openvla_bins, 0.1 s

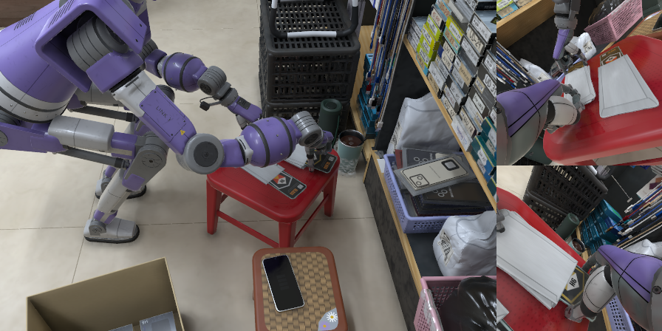R 207 -18 1344, 12 75 66, 50 -62 61, 41, tips 15 8 125, 15 84 126, 7 44 68, -10 42 60. L 14 -92 1433, 17 73 66, -92 -12 37, 0, tips 32 -78 95, 29 -110 121, 5 -40 64, -10 -38 58. Camera 1265, -1 -70 -71

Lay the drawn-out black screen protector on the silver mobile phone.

133 129 126 128 128 128 68 128 128 128 128 128 128 128 128 128 128 128 128 128 128 128 128 128 128 0 128 128 128 128 128 128 128 128 128 128 128 128
